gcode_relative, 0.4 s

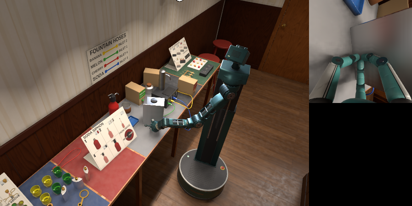R 210 -532 905, -68 -52 -51, -72 35 60, 6, tips 0 -12 153, 9 5 153, -9 5 152. Base. Camera 1504 -52 2286, -72 -27 -64, -37 93 4

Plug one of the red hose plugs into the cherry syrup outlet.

G91 G1 X0.7 Y0.2 Z-0.2 A0.0 B0.0 C0.0 S9.7
M100 (index) -1.4 -1.1 -0.7
M100 (middle) 0.9 -0.7 -1.3
M100 (base) -0.5 0.0 0.0
